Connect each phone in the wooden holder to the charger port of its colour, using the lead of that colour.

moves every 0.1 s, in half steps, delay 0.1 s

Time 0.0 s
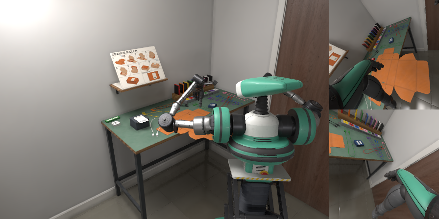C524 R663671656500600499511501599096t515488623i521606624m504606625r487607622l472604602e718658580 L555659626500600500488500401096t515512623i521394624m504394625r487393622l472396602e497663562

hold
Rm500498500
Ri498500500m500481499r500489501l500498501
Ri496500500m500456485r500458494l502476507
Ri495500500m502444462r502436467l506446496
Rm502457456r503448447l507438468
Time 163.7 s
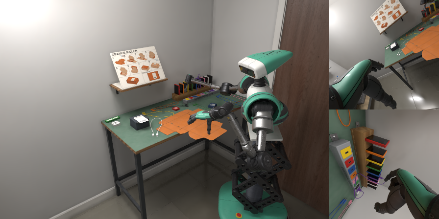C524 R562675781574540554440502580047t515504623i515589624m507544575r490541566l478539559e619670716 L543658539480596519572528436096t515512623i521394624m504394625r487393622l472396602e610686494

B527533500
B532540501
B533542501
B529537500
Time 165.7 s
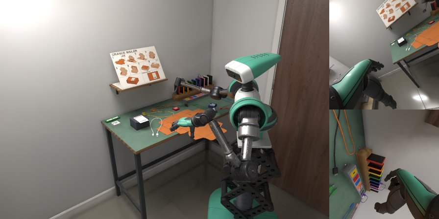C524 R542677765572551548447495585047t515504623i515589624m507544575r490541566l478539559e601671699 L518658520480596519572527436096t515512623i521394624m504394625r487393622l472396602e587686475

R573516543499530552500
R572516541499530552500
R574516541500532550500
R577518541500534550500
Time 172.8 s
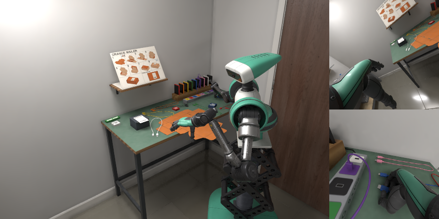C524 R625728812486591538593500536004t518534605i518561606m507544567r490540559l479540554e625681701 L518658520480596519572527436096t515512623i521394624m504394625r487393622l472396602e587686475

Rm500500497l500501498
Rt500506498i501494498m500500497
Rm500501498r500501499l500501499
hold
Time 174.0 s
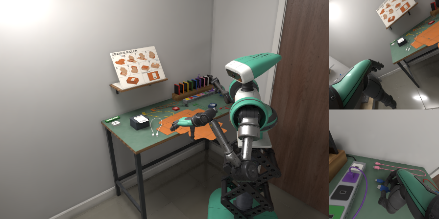C524 R626712809487592537593498538004t518534606i518561608m507545563r490543556l478542551e628683699 L518658521480596518572527436096t515512623i521394624m504394625r487393622l472396602e587686475

R477450470490474470500t500506497
R463468470489468462500t500507496i501493496
R457474470487464458500t500508496i501492496
R454478471486464455500t501509496i502491495
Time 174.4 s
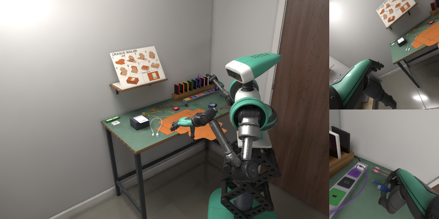C524 R620704802505596529579479557004t518534606i518561608m507545563r490543556l478542550e631686698 L518658521480596518572527436096t515512623i521394624m504394625r487393622l472396602e588686475

R454478471486464455500t501507497i502492496
R456480469488462456500t501506497i501493496
R456480469487462458500t500505498i500494497
R454482468485464456500t500504498i500495497r500500499
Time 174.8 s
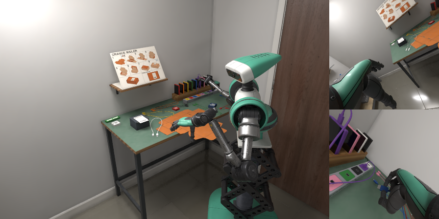C524 R611700796529592525551463578004t518534606i518561607m507545563r490543556l478541550e633686697 L518658521480596518572527436096t515512623i521394624m504394625r487393622l472396602e588686475

R453482470486464455500i501496498
R454482468488462456500t500504499l501500501
R456482469487462458500r500500501e521488508
R457482468485464456500
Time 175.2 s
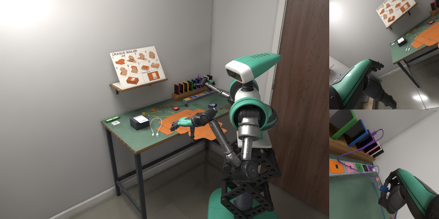C524 R602696789551581527514460591004t518534606i518561607m507545563r490543556l478541551e637685698 L518658521480596518572527436096t515512623i521394624m504394625r487393622l472396602e587686475

R457482468485464456500t500505498
R455482466487462458500t500504498r500500499
R455484466487462458500r500500499
R458484466488464456500
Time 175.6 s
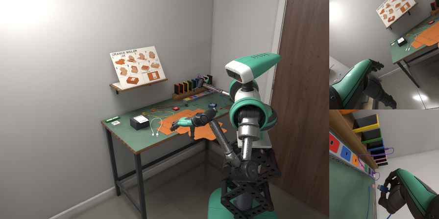C524 R593692782567565537478471593004t518534606i518561608m507545563r490543556l478541551e639682700 L518658521480596518572527436096t515512623i521394624m504394625r487393622l472396602e587686475

R458484466488464456500i501495497
R458486469487464458500i500496498
R458490476486466459500
R457502500490474467500i501495498
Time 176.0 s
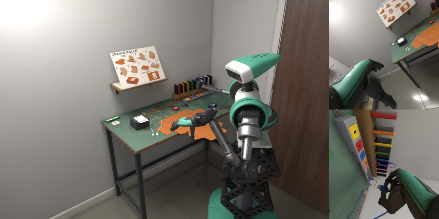C524 R585688776573546550448491585004t518534606i518561607m507545563r490543556l478541551e641677703 L518658521480596518572527436096t515512623i521394624m504394625r487393622l472396602e587686475

R454518531494482478500i501496498
R453538565496490489500
R452552587t501505498i501495497
R455560589t501506498i501494497
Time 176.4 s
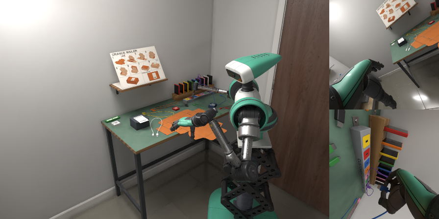C524 R575695788574540554441501581004t518534606i518561607m507545563r490543556l478541551e629676704 L518658521480596518572527436096t515512623i521394624m504394625r487393622l472396602e587686475

R458560579t501507497i501493496
R465554556t500508496i501492496
R474550538t500509496
R483538522
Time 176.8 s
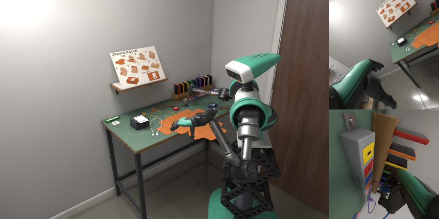C524 R568706801574540554441501581004t518534606i518561607m507545563r490543556l478541551e611676701 L518658521480596518572527436096t515512623i521394624m504394625r487393622l472396602e587686475

R490526513
Rt501507496
R497506500t500504498i501495497l500500499
Ri501496498
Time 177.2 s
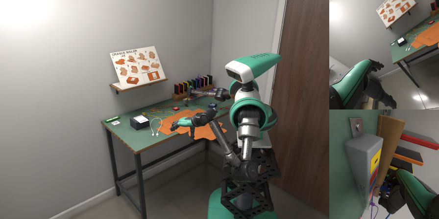C524 R567710803574540555440500580004t518534606i518561607m507545563r490543556l478541551e607676700 L518658521480596518572527436096t515512623i521394624m504394625r487393622l472396602e587686475

Rt500503499l500501500
Rl500500501
R502500501500498500500t500505498i501495498
R503506500499498494500
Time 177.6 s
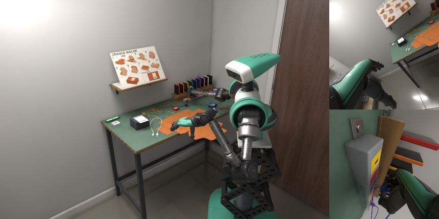C524 R567710803573540555440500580004t518534606i518561607m507545563r490543556l478542551e608676700 L518658521480596518572527436096t515512623i521394624m504394625r487393622l472396602e587686475

R503512500499496492500t500506497i501494497
R501514498498496493500l501500500
R500510500
R500508500
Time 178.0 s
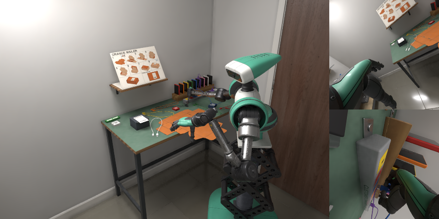C524 R567712803574537556438504579004t518534606i518561607m507545563r490543556l478542551e607676700 L518658521480596518572527436096t515512623i521394624m504394625r487393622l472396602e587686475

R500508500
R500508500
R500506500
R502504501
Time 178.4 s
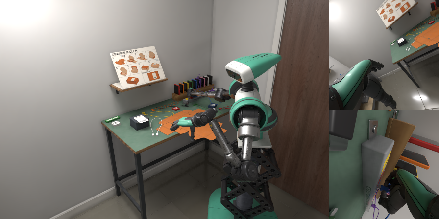C524 R567714803574538556438503579004t518534606i518561607m507545563r490543556l478542551e606676699 L518658520480596519572527436096t515512623i521394624m504394625r487393622l472396602e587686475

hold
R498502499t501507497i501493496
R497502498t501508497i501491496
Rt502510496i502490495
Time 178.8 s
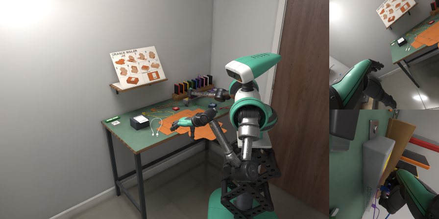C524 R567714802574538556438503579004t517534606i518561607m507545563r490543556l478542551e606676699 L518658520480596519572527436096t515512623i521394624m504394625r487393622l472396602e587686475

R502500501t501511495i502489494
Rt502513494i503488493
R500500500t501511495i502489494
R500500500t501507497i501493496m500500499l500500499
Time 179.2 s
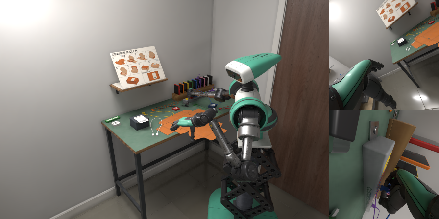C524 R567714802574538556438503579003t518534606i519561608m507545563r490543556l478542551e606676699 L518658521480596519572527436096t515512623i521394624m504394625r487393622l472396602e587686475

Rt501508496i500491495
R502500501t501505498i501494497
hold
hold
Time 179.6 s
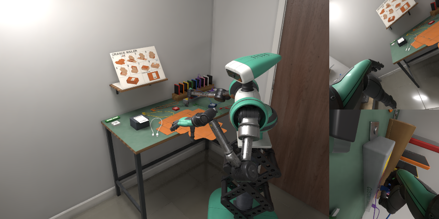C524 R567714802574538556438503579004t518534606i518561608m507545562r490543556l478542550e606676699 L518658520480596519572527436096t515512623i521394624m504394625r487393622l472396602e587686475

hold
hold
hold
R500500500502500501500t501507497i501493496m500500501l500500501
R500502497505500504500t502511495i502489494r500500501
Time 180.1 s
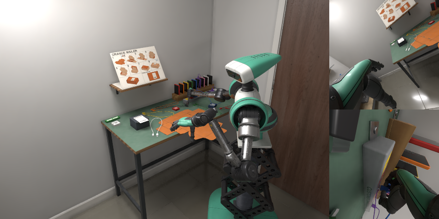C524 R567714802574538556438503579004t518534606i519561608m507545562r490543556l478542550e606676699 L518658521480596519572527436096t515512623i521394624m504394625r487393622l472396602e587686475

R500504497506500505500t502513494i502488493
R500506500505500504500t502514493i502486492
R502508501503500502500t502517491i502484490r500500499
R500510500503500502500t503520488i504482488
